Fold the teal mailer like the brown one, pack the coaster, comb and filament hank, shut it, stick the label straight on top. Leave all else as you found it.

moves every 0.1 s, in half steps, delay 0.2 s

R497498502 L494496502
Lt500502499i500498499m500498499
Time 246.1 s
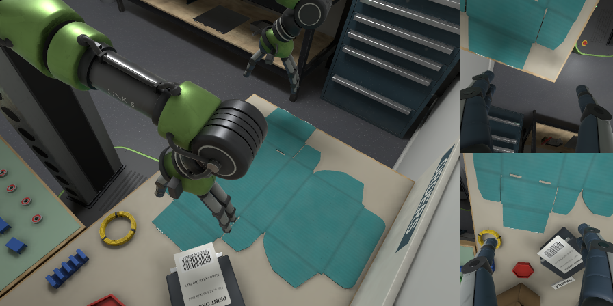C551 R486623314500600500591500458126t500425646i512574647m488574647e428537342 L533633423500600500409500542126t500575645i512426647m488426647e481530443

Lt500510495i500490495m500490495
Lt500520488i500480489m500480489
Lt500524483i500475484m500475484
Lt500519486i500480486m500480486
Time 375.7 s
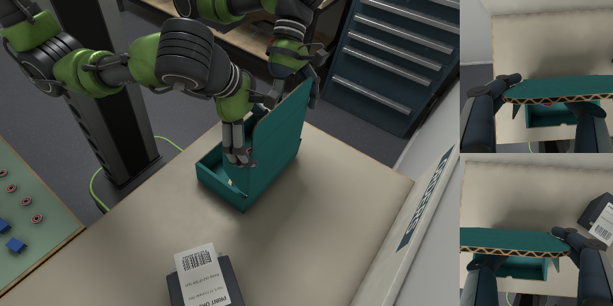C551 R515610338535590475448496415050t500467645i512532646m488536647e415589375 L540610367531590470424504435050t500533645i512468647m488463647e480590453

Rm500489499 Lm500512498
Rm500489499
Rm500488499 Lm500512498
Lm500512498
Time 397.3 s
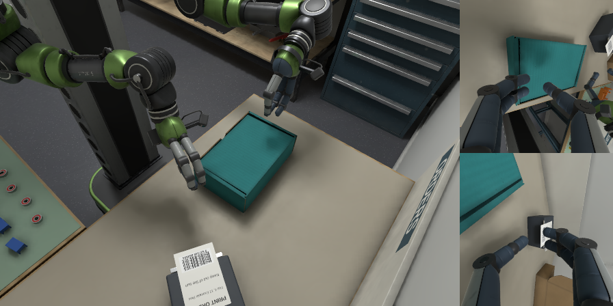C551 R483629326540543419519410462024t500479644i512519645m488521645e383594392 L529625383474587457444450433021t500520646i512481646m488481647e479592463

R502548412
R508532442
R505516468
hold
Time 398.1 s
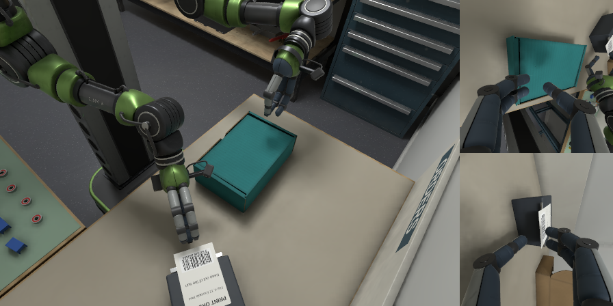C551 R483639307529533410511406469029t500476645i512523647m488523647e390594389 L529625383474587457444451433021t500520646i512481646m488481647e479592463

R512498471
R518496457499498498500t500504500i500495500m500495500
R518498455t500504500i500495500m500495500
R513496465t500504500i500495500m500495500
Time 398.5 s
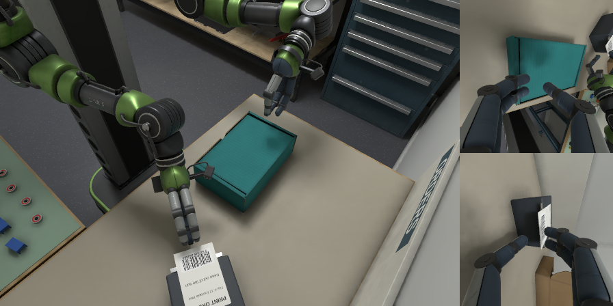C551 R483639306529533410511406469024t500479645i512520647m488520647e392594388 L529625383474587457444451433021t500520646i512481646m488481647e479592463

Rt500504500i500495500m500495500
R501498494t500504500i500495500m500495500
R500496500t500504500i500495500m500495500
R500482500t500504500i500495500m500495500
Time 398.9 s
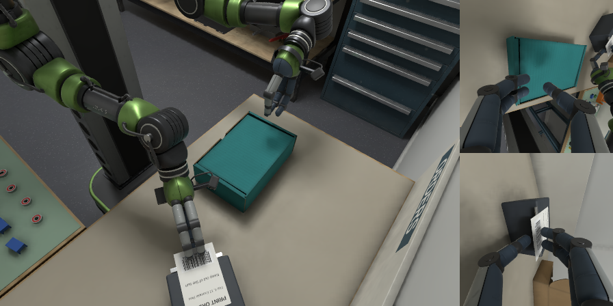C551 R486638299530532410511405469013t500484645i512514647m488514647e396594386 L529625383474587457444451433021t500520646i512481646m488481647e479592463

R501464497t500504500i500495500m500495500
R499448496t500504500i500495500m500494500
R498436497t500504500i500495500m500495500
R498420504500496500500t500504501
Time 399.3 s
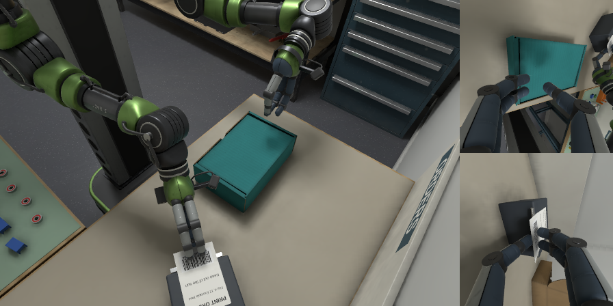C551 R486635299530532410511405469003t500488645i512508647m488508647e396594386 L529625383474587457444451433021t500520646i512481646m488481647e479592463

R496410512500490500500t500505500i500499500m500499500
R493424526500478500500t500503499i500498499m500497499
R490448540499466498500t500507495i500493496m500492496
R490474550499456498500t500512493i500487494m500487494
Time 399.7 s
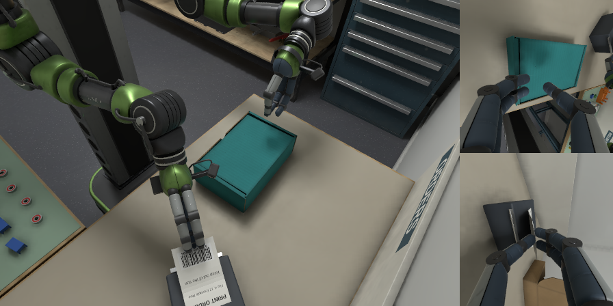C551 R486625299532533411511405469000t500491646i512506647m488505647e395594386 L529625383474587457444451433021t500520646i512481646m488481647e479592463

R490488554499450498500t500515492i500487494m500487494
R488496555499448498500
R488498555499448498500
R490498557499450498500
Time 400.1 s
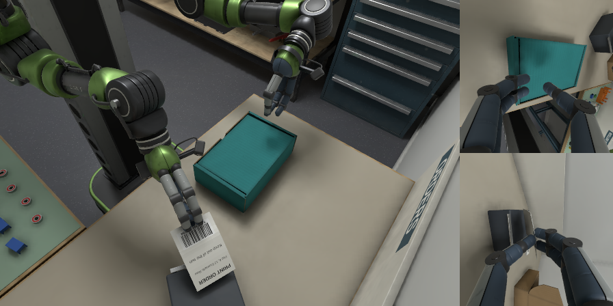C551 R485618307553533422518405473000t500491645i512504646m488504646e385594392 L529625383474587457444450433021t500520646i512481646m488481647e479592463

R491498556499450498500
R493500555499448498500
R495500554499448498500
R496500553499448498500
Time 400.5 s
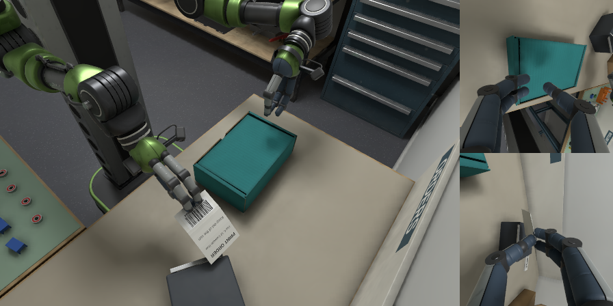C551 R485618317573532439524405479000t500491645i512504646m488503646e378593398 L529625383474587457444451433021t500520646i512481646m488481647e479592463

R501500552499448498500
R506498549499448498500
R509500547500448500500
R514500546500450500500
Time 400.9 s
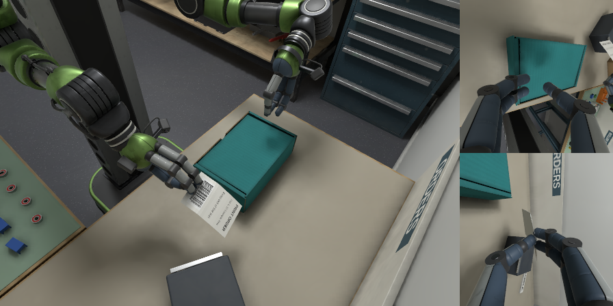C551 R485619325587531462528405487000t500491645i512504646m488503646e376593401 L529625383474587457444451433021t500520646i512481646m488481647e479592463

R517500544500450500500
R521500543499448498500
R525500541499448498500
R529500541500448500500
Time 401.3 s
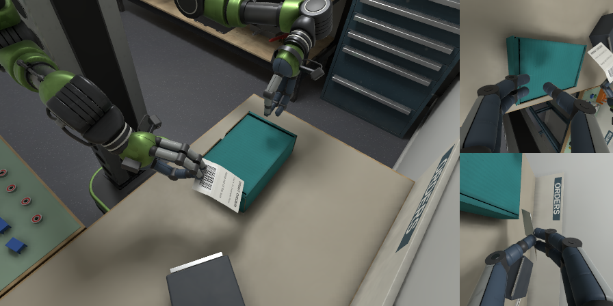C551 R487619333594531488531405495000t500491645i512504646m488503646e379593399 L529625383474587457444451433021t500520646i512481646m488481647e479592463

R532500539500448500500
R537500538500448500500
R540502539500448500500
R541502537500448500500
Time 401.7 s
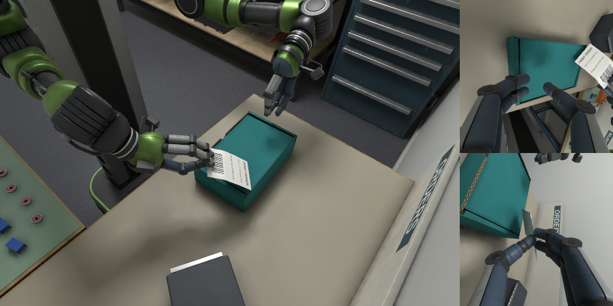C551 R492619340594531515530405504000t500491645i512504646m488503646e386594393 L529625383474587457444451433021t500520646i512481646m488481647e479592463

R541502537500450500500
R543500536500450500500
R543500536500450500500
R543500536500448500500
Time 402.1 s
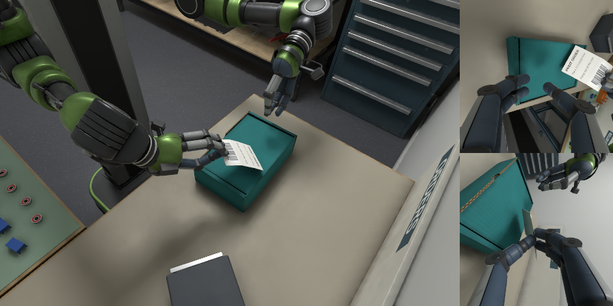C551 R499620347586531541528405513000t500491645i512504646m488503646e394594384 L529625383474587457444451433021t500520646i512481646m488481647e479592463

R544500538500448500500
R544502538500448500500
R543500536500452500500
R529500526500466500500
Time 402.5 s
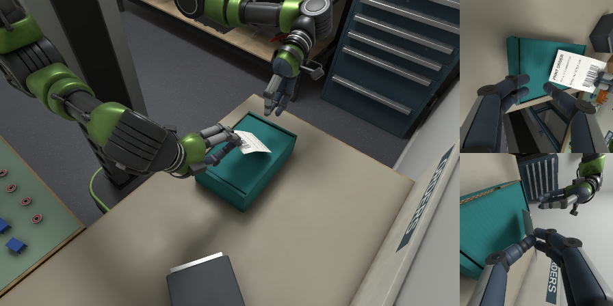C551 R505620352574530560524405519000t500491645i512504646m488503646e402592378 L529625383474587457444451433021t500520646i512481646m488481647e479592463

hold
R503498505498492501500
hold
R498498501
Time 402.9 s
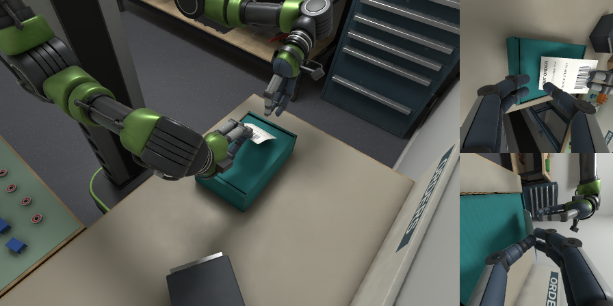C551 R510620357559530575519405524000t500491645i512504646m488503646e412589372 L529625383474587457444451433021t500520646i512481646m488481647e479592463

hold
R498512501 L492502491497500502500
R495532503497500499500 L478506474493500504500
R493548504492500505500 L464512456488500508500
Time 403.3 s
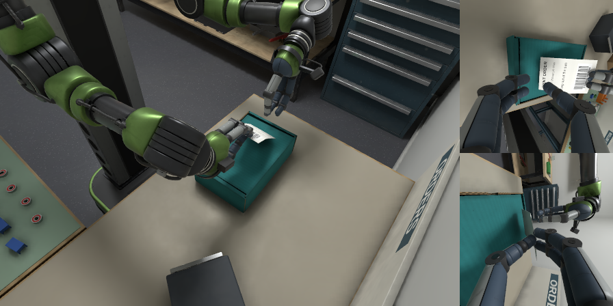C551 R510620357558531575519405524000t500491645i512504646m488503646e413589372 L529625383474587457444450433021t500520646i512481646m488481647e479592463

R491550501482500512500 L453516442485500510500
R491542497471500521500 L453520440486500512500
R492532496464500526500 L457524445487500509500
R494520494468500524500 L467528457490500507500
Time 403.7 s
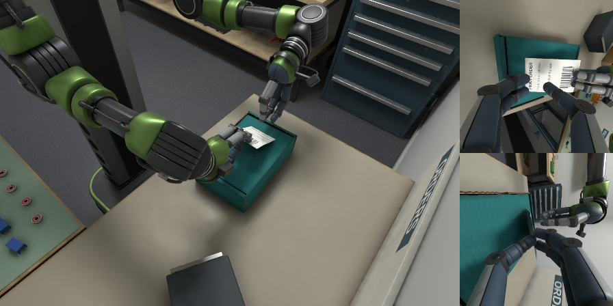C551 R510627357556537574522407530000t500491645i512504646m488503646e412590373 L524627376470583452446444437021t500520646i512481646m488481647e478592462

R498510497478500517500 L477534472
L486538485
R498500501 L490542492
L493536497
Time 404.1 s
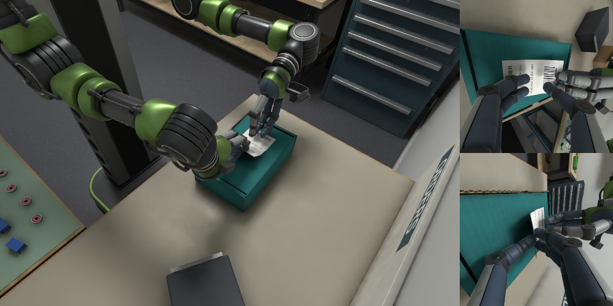C551 R509631356551555566533416544000t500491645i512504646m488503646e414589374 L519632369467579448448439440021t500520646i512481646m488481647e478592461

hold
Lm500495502
Li500495502m500493502
L494514499499500503500i500493502m500491503
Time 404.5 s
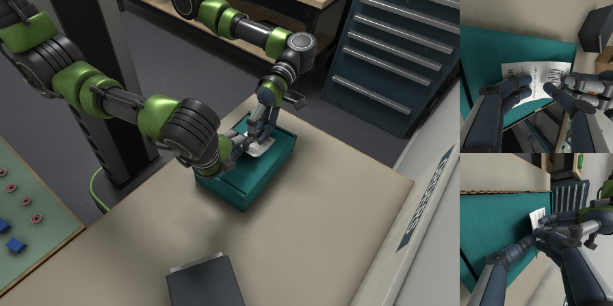C551 R509631356550556566534417545000t500491645i512503646m488504646e414589374 L519635368468579448448439440016t500520646i512486645m488487645e478591460

Li500492503m500489503
Li500491503m500488504
Rt500511495i500492496m500491495 Li500490503m500487504
Rt500504499i500497499m500497499 L494514499i500489503m500486504
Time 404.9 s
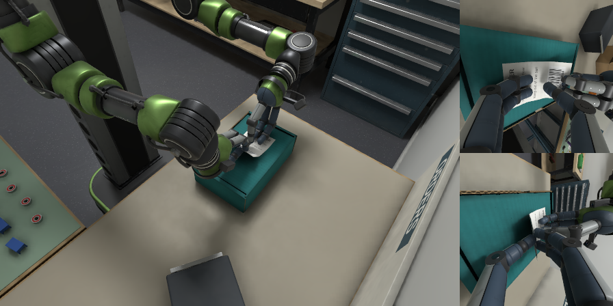C551 R509631356550556566534417545000t500491645i512503646m488504646e414589374 L519636368468579448448440439016t500520646i512486645m488487645e478591460

Rt500499500i500501500m500501500 Li500488504m500485504
Rt500498500i500502500m500502500 Li500487504m500484504
Rt500496500i500503500m500503500 Li500487504m500483504
Rt500495500i500505500m500504500 Li500486504m500482504
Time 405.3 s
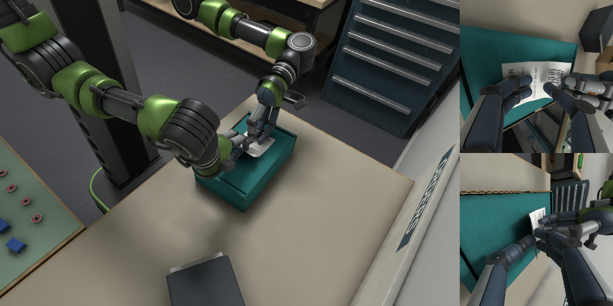C551 R509631356550556566534417545000t500490645i512505646m488505647e414589374 L519635368468579448448439440016t500520646i512485645m488486645e478591460

Rt500490500i500511500m500511500 Li500485504m500481505
Rt500489500 Li500485504m500480505
Rt500490500 Li500484504m500479505
Rt500493500 Li500484504m500478505
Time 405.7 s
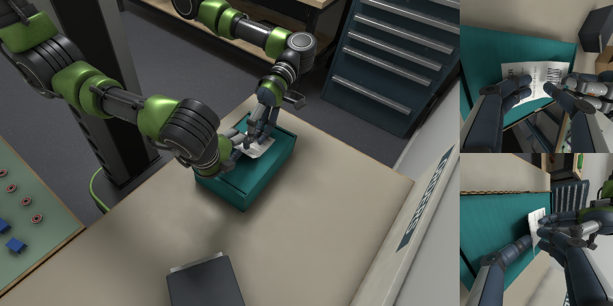C551 R509631356550556566534417545010t500483645i512511646m488511646e414589374 L519635368468579448448439440017t500520646i512485645m488486645e478591460

Li500483504
Ri500501500m500501500 Li500483504m500477504
Rt500500501 Li500482504m500476504
Rt500502500 Li500482504
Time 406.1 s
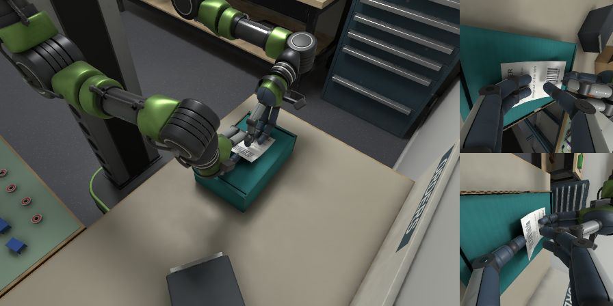C551 R509631356550556566534417545024t500475645i512516646m488517647e414589374 L518635368467579448449439440018t500520646i512484646m488485645e478591460

Rt500503500 Li500481504m500475505
Rt500503500
Rt500503500 Lm500474505
Rt500503500 Li500481505
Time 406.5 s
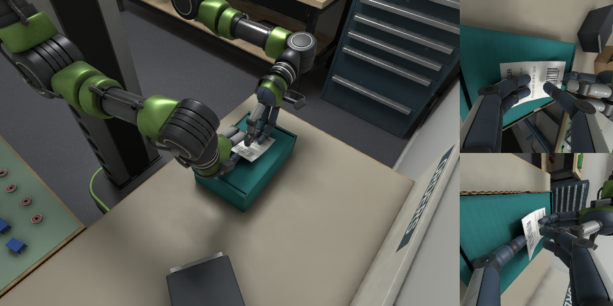C551 R509631356550556566534417545022t500477645i512517646m488517647e414589374 L518635368467579448449439440019t500520646i512483646m488484646e478591460

Lm500473505
Li500480505
R501502502 Li500480504m500473504
Lm500473504
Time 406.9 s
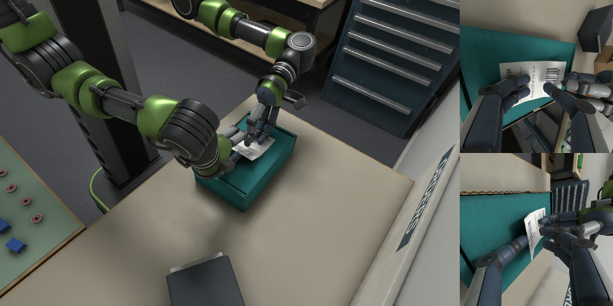C551 R509631356550556566534417545020t500480645i512517646m488517647e414589374 L518635368467579448449439440020t500520646i512482647m488483646e478591460

Lm500472504
hold
Rt500500501
Lm500471504
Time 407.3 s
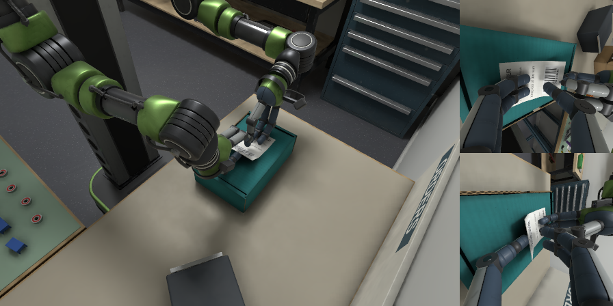C551 R509631356550556566534417545019t500480645i512517646m488517647e414589374 L518635368467579448449439440020t500520646i512482647m488483646e478591460

hold
Li500480504
R497500495t500499500 Lm500470504
R490498485
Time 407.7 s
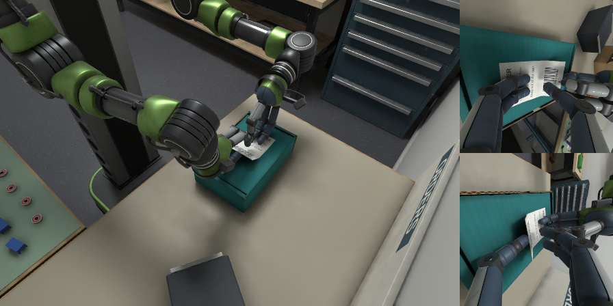C551 R509631356550556566534417545019t500480646i512517646m488517647e414589374 L518635368467579448449439440020t500520646i512482647m488483646e478591460

R482498473
R477498465t500501499 Li500479504m500469504
R471496457 Li500479503
R469494453t500503497 Lm500468503
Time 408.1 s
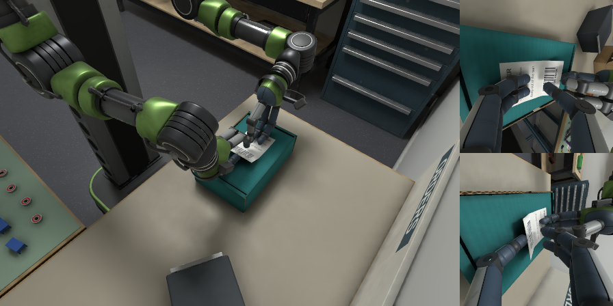C551 R508632355550556566534417544023t500477647i512517646m488517647e414589373 L518635368467578447449438440019t500520646i512482647m488483646e478591460

R467494450t500504497 Li500478503
R470496458t500503499 Lm500467503
R473498463 Li500479503
R473494463
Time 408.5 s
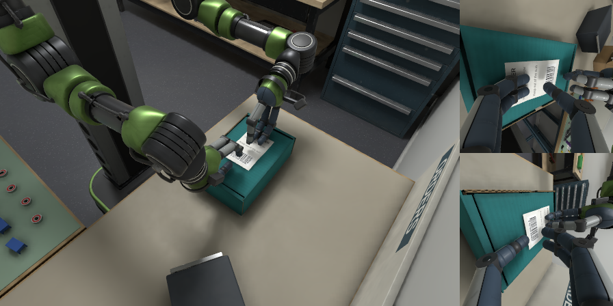C551 R502631347551556566534417544019t500480645i512517646m488517647e412589371 L518634367467579447449439440022t500520646i512480647m488481646e478591460

R471490459
R469488456
R473490463 Lm500468504
R482494476 Li500480504
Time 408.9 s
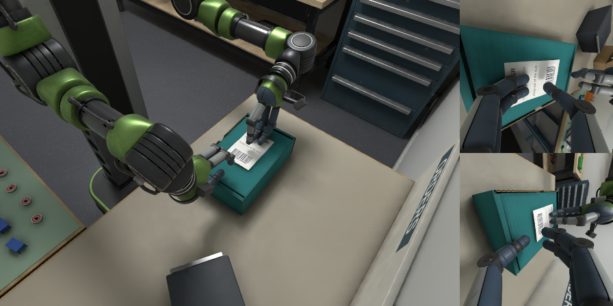C551 R498630342551556566534417545018t500481645i512517646m488517647e412589370 L518634367467579447449439440021t500520646i512480646m488481646e478591460

R492496491
Li500481504
hold
R501500502
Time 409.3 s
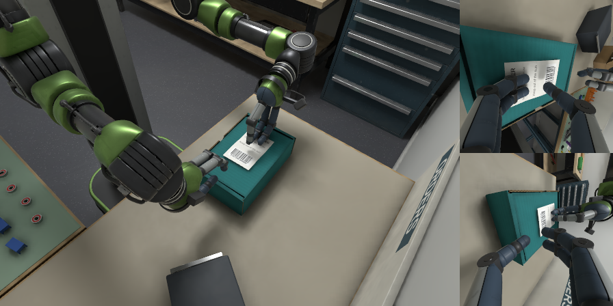C551 R495629338550556566534417545018t500481645i512517646m488517647e411589368 L518634367467579447449439440021t500520646i512480647m488481646e478591460

R498498501 L497520507
R482486495498502501500 L495498503503500498500
R461470487496502505500 L493478500507500496500
R436450482493502507500 L486476485518498488500i500483503
R419438482488502508500 L476484470527498480500
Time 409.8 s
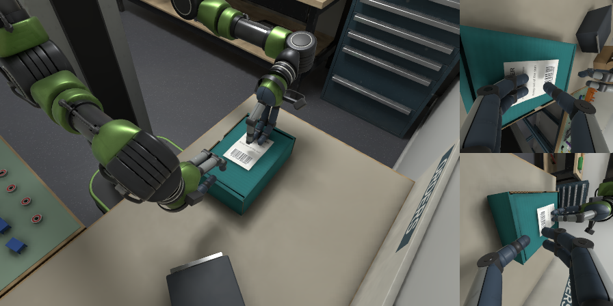C551 R493628337550557565535418545018t500481645i512517646m488517647e410589369 L518633367468580449448440439027t500520646i512474649m488475648e478592460

R411434489479504504500 L468498459535498473500i500497500m500483501
R413436499471504500500 L466508455536498471500i500511498m500491501
R422444508466504496500 L475528466526500478500i500516497m500500501
R431452512466504496500 L484544479516500487500i500515497m500508500
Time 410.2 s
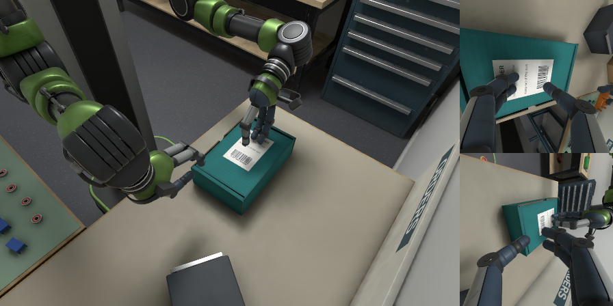C551 R480618334550564558538424552018t500481645i512517646m488517647e403592373 L514631362479590463443458430041t500520646i512466650m488456650e476591457

R452466510476502496500 L493544493m500513500
L492536496m500515500
L488512489m500514500
L480490477m500513501
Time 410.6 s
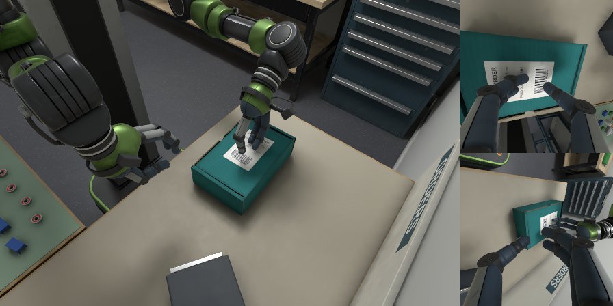C551 R471611336552571547537432563018t500481645i512517646m488517647e397593380 L514634361485595471440468427028t500520646i512480647m488468647e477591455

L468482461m500508501
R498498501500500500500 L459486453m500506500
L464508464m500503499
L477530479m500500499
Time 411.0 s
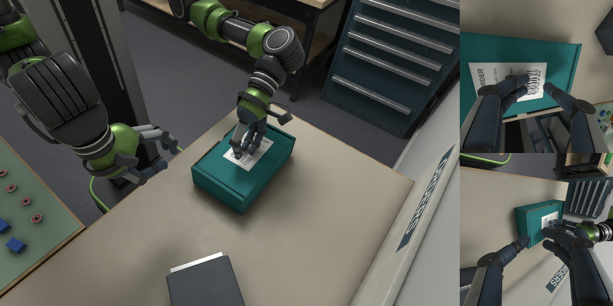C551 R471612335552571547537432563018t500481645i512517646m488517647e396594380 L509633355484594470440467427021t500520646i512481647m488481648e476591453

L491532494m500499499
L497518499
L498492501
L499466503m500496501
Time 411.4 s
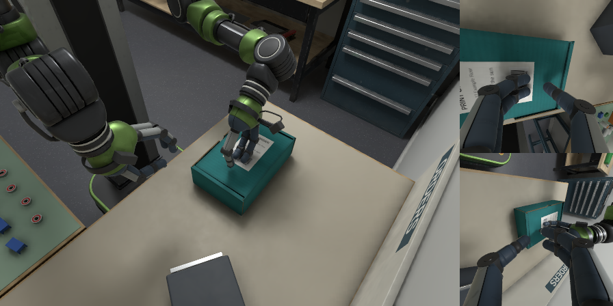C551 R471611336552571546537432563018t500481645i512517646m488517647e396593381 L507636352484594469440466427019t500520646i512483646m488484645e476590452

L504446517502500499500i500497501m500495501
L510434537502500496500i500499500m500498500
L519436569506498494500
L527440592509498492500m500501500
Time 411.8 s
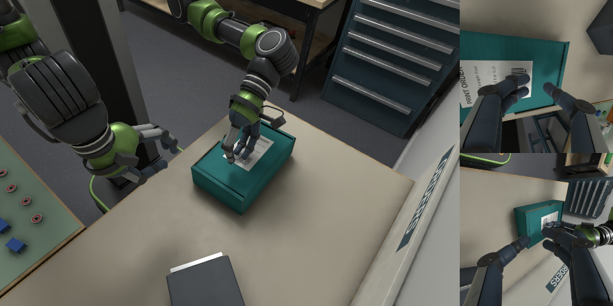C551 R471612335552571547537432563018t500481645i512517646m488517647e396593381 L507630354485594470440467427022t500520646i512481647m488480647e475591453

L534444610512498492500
L536446613513500491500
L531452606513500491500
L526458591512500492500
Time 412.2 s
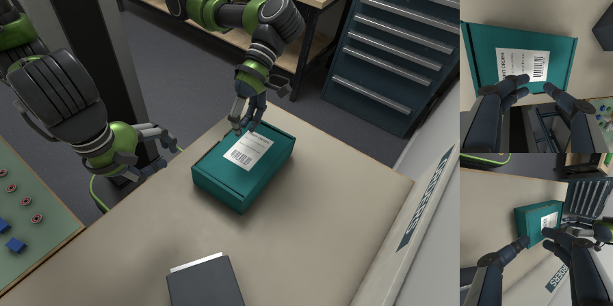C551 R471611335552571547537432563018t500481645i512517646m488517647e396593381 L512621367489596474440472425021t500520646i512481647m488481646e474592458

R498500501 L517474563
hold
hold
L499498503502500499500
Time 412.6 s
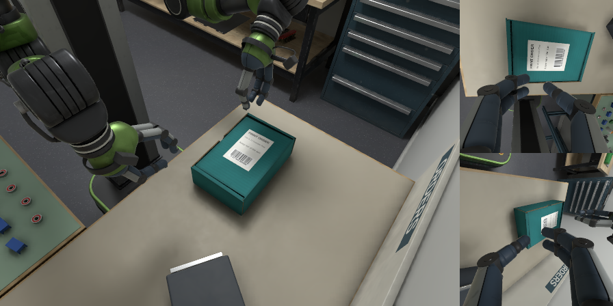C551 R471611335552571547537432563018t500481645i512517646m488517647e396593381 L516615381492597479439479424021t500520646i512481647m488481646e472593463

hold
L498498501
hold
hold
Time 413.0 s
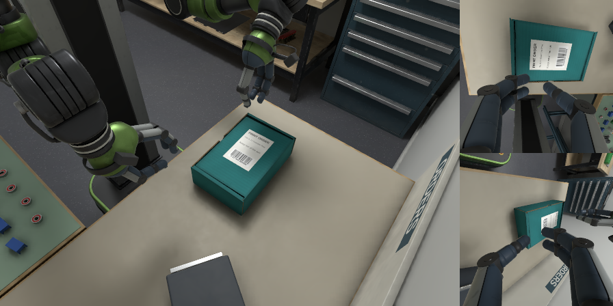C551 R471612335552571547537432563018t500481645i512517646m488517647e396593381 L516615381493598480439479424021t500520646i512481647m488481646e472593463

hold
R497498502
hold
hold
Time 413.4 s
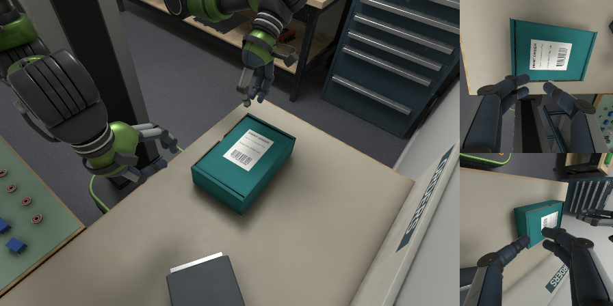C551 R471612335552571547537432563018t500481645i512517646m488517647e396593381 L516615381493598480439479424021t500520646i512481647m488481646e472593463

hold
hold
hold
hold
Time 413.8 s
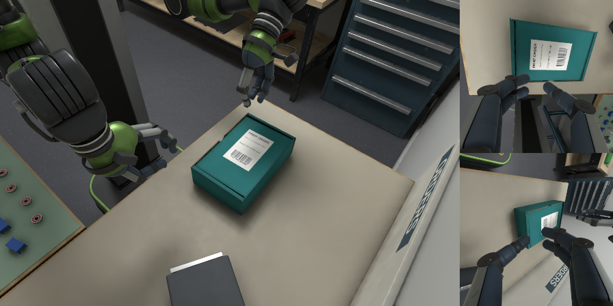C551 R471611335552571547537432563018t500481645i512517646m488517647e396593381 L516615381493598480439479424021t500520646i512481647m488481646e472593463

done
